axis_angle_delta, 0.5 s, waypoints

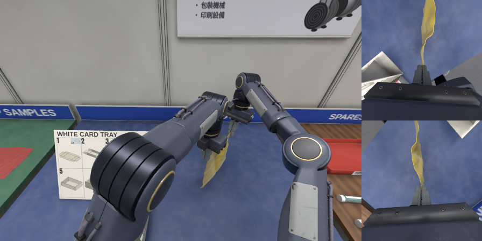R 611 -220 1026, -15 14 -98, 67 75 0, 2. L 471 -94 1031, 0 0 -100, -67 -75 1, 1. Base. Camera 61 -1 1511, 80 0 -61, 0 -100 0

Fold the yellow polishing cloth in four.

right gripper: 0.0
left gripper: 0.0
base: 0.0 0.0 0.0
